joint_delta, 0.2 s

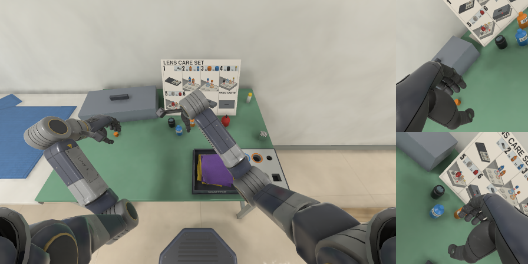R joints -16 43 -24 81 0 -88 27, 554 50 993, 0 -1 -100, 98 21 0, 53, tips 15 13 124, 21 81 125, 4 81 125, -13 81 122, -27 84 109. L joints 18 24 18 108 -157 97 144, 484 339 1003, 14 -2 -99, -98 17 -14, 40, tips 15 -19 124, 21 -74 125, 4 -74 125, -12 -75 122, -28 -77 109. Torso joints 644. Base. Head 0 52. Camera 108 1 1499, 62 0 -78, 0 -100 0

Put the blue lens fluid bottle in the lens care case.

R491514501467501518505501t500500500i500500500m500499500r500500500l500500500 L500500500499500499500499t500500500i500500500m500500500r500499500l500499500 B500500500 E500499
